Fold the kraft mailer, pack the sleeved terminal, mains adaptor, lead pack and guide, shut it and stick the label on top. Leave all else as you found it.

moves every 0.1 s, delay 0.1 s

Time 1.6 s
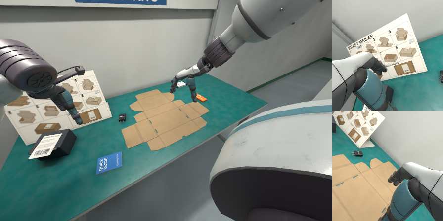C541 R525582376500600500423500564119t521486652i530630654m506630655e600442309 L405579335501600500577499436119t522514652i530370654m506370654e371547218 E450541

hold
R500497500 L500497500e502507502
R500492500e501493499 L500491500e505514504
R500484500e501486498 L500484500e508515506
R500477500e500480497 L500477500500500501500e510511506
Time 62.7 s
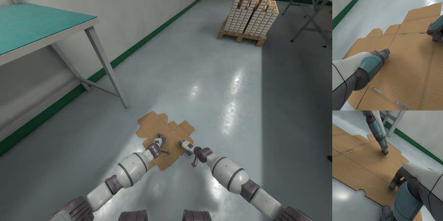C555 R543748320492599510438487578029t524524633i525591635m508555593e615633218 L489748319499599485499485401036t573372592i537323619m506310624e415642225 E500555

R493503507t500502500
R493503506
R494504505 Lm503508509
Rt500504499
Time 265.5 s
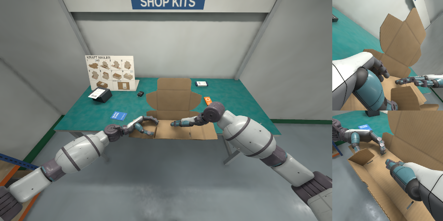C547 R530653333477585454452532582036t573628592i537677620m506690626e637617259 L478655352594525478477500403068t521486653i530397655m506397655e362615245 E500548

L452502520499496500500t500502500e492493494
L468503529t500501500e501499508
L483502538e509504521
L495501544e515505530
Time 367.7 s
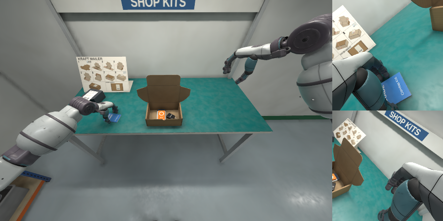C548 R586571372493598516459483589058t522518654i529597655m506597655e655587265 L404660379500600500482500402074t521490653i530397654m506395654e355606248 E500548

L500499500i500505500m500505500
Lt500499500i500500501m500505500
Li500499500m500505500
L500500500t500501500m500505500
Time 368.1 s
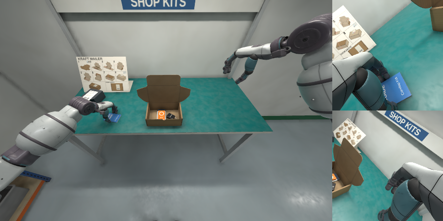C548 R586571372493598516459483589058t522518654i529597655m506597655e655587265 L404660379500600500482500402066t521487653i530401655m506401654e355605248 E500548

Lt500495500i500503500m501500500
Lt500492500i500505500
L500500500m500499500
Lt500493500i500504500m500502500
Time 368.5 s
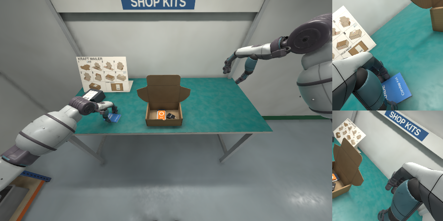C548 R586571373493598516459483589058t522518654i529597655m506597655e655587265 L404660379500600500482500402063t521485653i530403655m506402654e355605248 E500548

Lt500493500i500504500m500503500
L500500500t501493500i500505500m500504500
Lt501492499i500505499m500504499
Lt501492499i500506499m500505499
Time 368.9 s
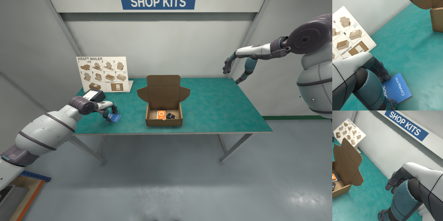C548 R586571373493598516459483589058t522518654i529597655m506597655e655587265 L404659379500600500482500402052t521479653i530407655m506404655e355605248 E500548

hold
hold
L500490500
L500478500
L501464500500504500500
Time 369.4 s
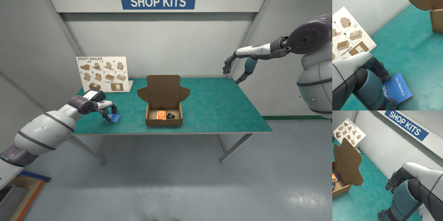C548 R586571372493598516459483589058t522518654i529597655m506597655e655587265 L404657379500600500482500402052t522479653i530409654m506405654e355605248 E500548

L504456499500508500500
L508449500500511500500
L512448500500513500500
L520450500499516500500
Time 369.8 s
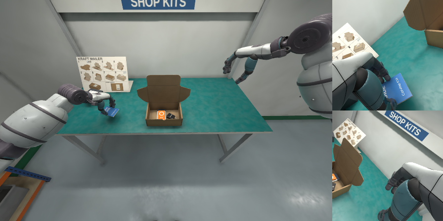C548 R586571373493598516459483589058t522518654i529597655m506597655e655587265 L407638379500600500471500404052t522479653i530409654m506405654e351598251 E500548

L528455500499517500500
L538462500499518500500
L545469499499518499500
L550477499500518499500
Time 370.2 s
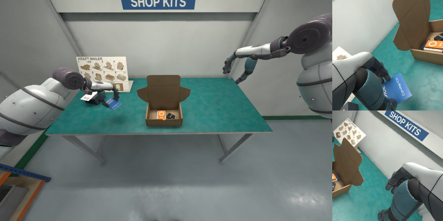C548 R586571373493599516459483590058t522518654i529597655m506597655e655587265 L420620379499600500448500415052t522479653i530409654m506405654e352593259 E500548

L552483499500517500500
L554489499499516500500
L555492499499515499500
L556496499500515499500
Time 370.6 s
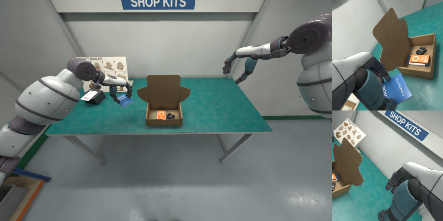C548 R586571373493599516459483590058t522518654i529597655m506597655e655587265 L442614378499600500429499430052t522479653i530409654m506405654e360596272 E500548

L556498499500515500500
L556500500500516500500
L555503500500516500500
L555507499500517499500
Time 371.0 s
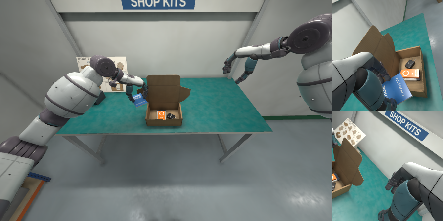C548 R586571373493599516459483590058t522518654i529597655m506597655e655587265 L465613378499600500415500448052t522479653i530409654m506405654e373600285 E500548

L554510499500517499500
L549515499500518500500
L543518499500519500500
L533526500500519500500
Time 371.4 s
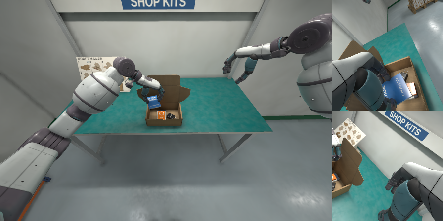C548 R586571372493599516459483590058t522518654i529597655m506597655e655587265 L487618377499600500404500472052t522479653i530409654m506405654e387603296 E500548

L523532500500519500500
L513536501500516500500
L507538501500512499500
L502538502500506499500
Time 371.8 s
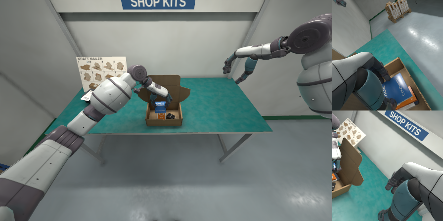C548 R586571372493598516459483590058t522518654i529597655m506597655e655587265 L496634377500600500400500498052t522479653i530409654m506405654e398608300 E500548

L501535503500502500500e503508495
L500529503
L500524502
L500521500
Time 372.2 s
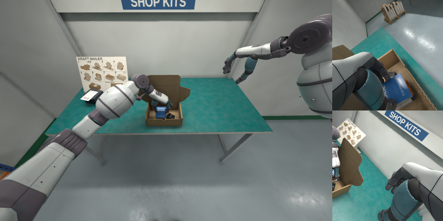C548 R586571373493598516459483589058t522518654i529597655m506597655e655587265 L496646378500600500400500500052t522479653i530409654m506405654e399610299 E500548

L500516500
L499509501
hold
hold
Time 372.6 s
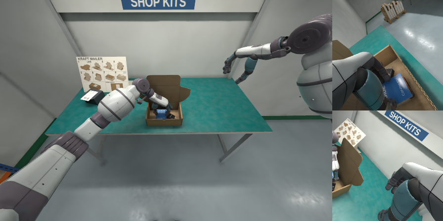C548 R586571373493598516459483589058t522518654i529597655m506597655e655587265 L496651378500600500400500500052t522479653i530409654m506405654e400613297 E500548

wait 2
L500500500t500496500i499500500m500501500
Lt500502500i500494500m500497500
Lt500506500i500490500m500494500
Lt500507500i500490500m500494500
Lt500507500
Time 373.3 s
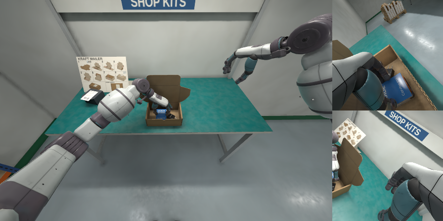C548 R586571373493598516459483589058t522518654i529597655m506597655e655587265 L496651378500600500400500500057t522480653i530404654m506402654e400612297 E500548

hold
Lt500502500
Lt500499500i500500501
hold
L500497500i500501500
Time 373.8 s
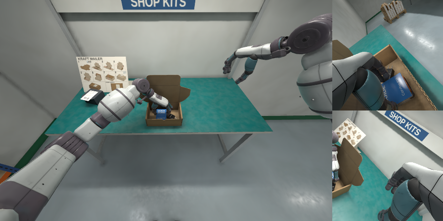C548 R586571373493598516459483589058t522518654i529597655m506597655e655587265 L496651378500600500400500500067t522486653i530398655m506399654e400612297 E500548

L500482498
L500465497
L499456496
L499457493
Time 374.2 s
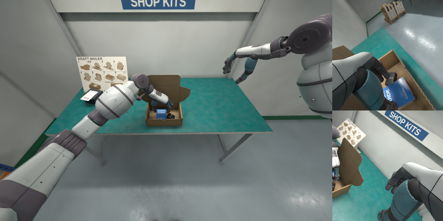C548 R586571373493598516459483589058t522518654i529597655m506597655e655587265 L496641377500600501400500500066t522486653i530399654m506399654e399610298 E500548

L496459483
L492462475
L492477479
hold
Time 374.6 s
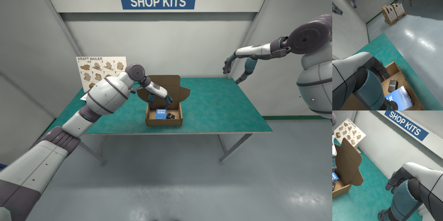C548 R586571373493598516459483589058t522518654i529597655m506597655e655587265 L494625370500600501400500500066t522486653i530399654m506399654e394606299 E500548

L500501499
hold
hold
hold
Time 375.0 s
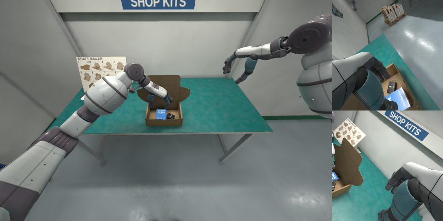C548 R586571372493598516459483590058t522518654i529597655m506597655e655587264 L494624369500600500400500500066t522486653i530399654m506399654e393605298 E500548

Lt505497501i500495500m500499500
Lt535480499i501480499m499485502
Lt562451484i504455489m499454499
Lt561426462i506442476m500429484
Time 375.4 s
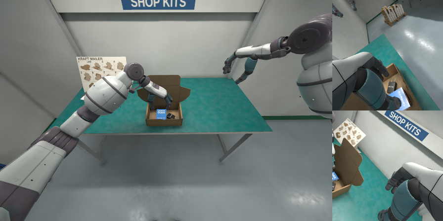C548 R586571373493598516459483589058t522518654i529597655m506597655e655587265 L494624369500600500400500500067t544475654i530386654m506389656e393605299 E500548

Lt526415446i506448470m501438476
Lt491432453i504470477
Lt481461472i502488488m501487489
Lt484484489i501495494m500490490
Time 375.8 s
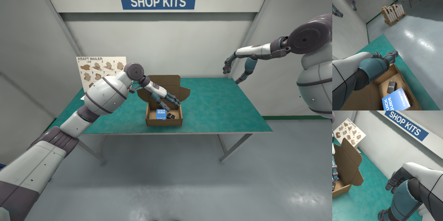C548 R586571373493598516459483589058t522518654i529597655m506597655e655587265 L494624369500600500400500500038t585382597i537326624m506319634e393605299 E500548

Lt492495498
Rt505503500i501505500m500501500
Rt535519498i502523498m499514502
Rt561547483i504550489m499543501
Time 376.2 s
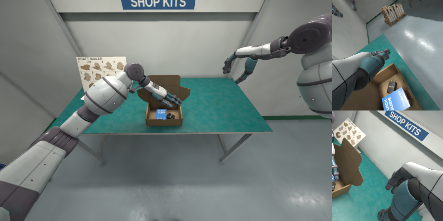C548 R586571373493598516459483589060t532523654i530604655m506600655e655587265 L494624369500600500400500500035t573373592i537323620m506311626e393605299 E500548

Rt560572462i506568470m500568489
Rt526582446i506554469m501566477 Lt499499499
Rt492566453i504528478m501541478
Rt480540471i502510489
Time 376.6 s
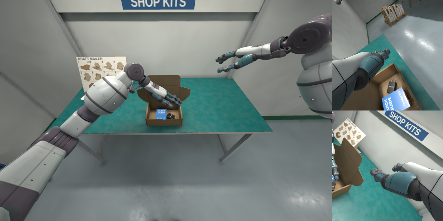C548 R586571373493598516459483590044t589612602i537674624m506677638e655587265 L494624369500600500400500500035t573372592i537323620m506311626e393605299 E500548

Rt487516488m500512489
Rt492505499m500509491
R491502494500499500500t496501501 L490496496500498500500
R475506484500496500500t499500501 L471489489500495499500
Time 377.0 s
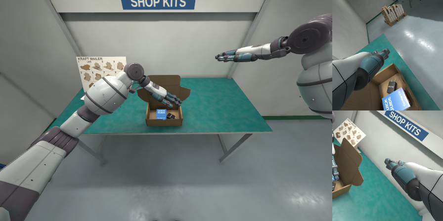C548 R586571372493598516459483589035t575627591i538677619m506688627e655587265 L493624369500600500400500500035t572372591i537323620m506311626e393605299 E500548

R464515478500492499500m500501499 L455485484501493498500
R464525481499490499500 L449486484501492498500
R473536490499490500500 L449489489500491498500
R485545500499490500500 L449493495500490498500
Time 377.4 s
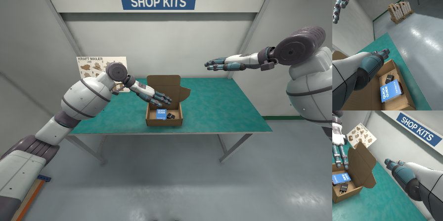C548 R573579365492599515449483584036t575627592i538677619m506690626e654590264 L476618364502600502401502489035t572372591i537323619m506311626e380604289 E500548

R496549509499491500500 L449499501500490498500
R502548514499491500500t499500500 L448503505500489498500e468488468
R505547517499492500500 L448507510500489498500
R508546519500493500500t498501500 L450510516501488498500
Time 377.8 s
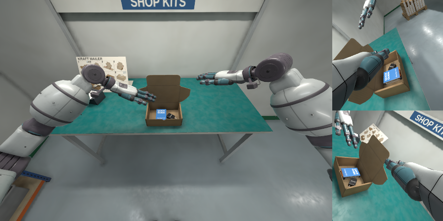C548 R570599369490599512438484577036t574627592i538677619m506690626e651598260 L453618364505600502404506474035t572372591i537323619m506311626e364600275 E500548

R511545522500493500500 L454515521501488498500
R512544523500493500500 L458519525501487498500
R512543525500493499500 L462522529501487498500
R512542527500492499500t501500500 L466525532501486497500
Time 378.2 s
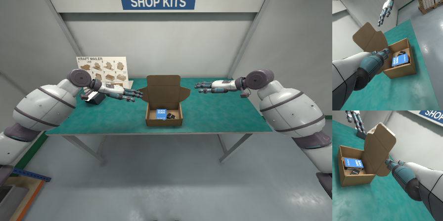C548 R575618377489599511430485570035t573628592i538677619m506690626e647604259 L435625374509600505410510457035t572372591i538323619m506311626e358598266 E500548

R509539530500492499500 L473525536502486497500
R506537533500494499500 L483527539502487498500
R502528527500496499500 L493521532501491499500
R501514514t498501500 L499511517501495500500
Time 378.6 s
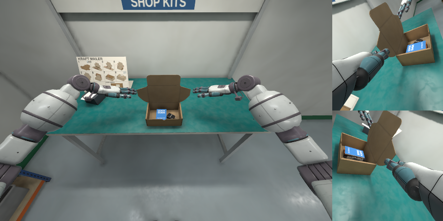C548 R578634390489599508423486562036t576627591i538677619m506690626e640608267 L425635389512599507421514441035t572372591i537323619m506311626e361602266 E500548

hold
R500498497501500500500
Rt500500501
hold
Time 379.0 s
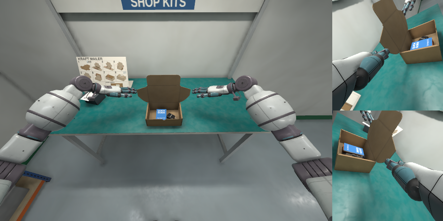C547 R578636392489599509422486561036t574628591i538677619m506690626e638609270 L425636391511599508422514439035t572372591i538323619m506311626e362603268 E500548

hold
R500500501
R501499501t498501500 L500500501
hold
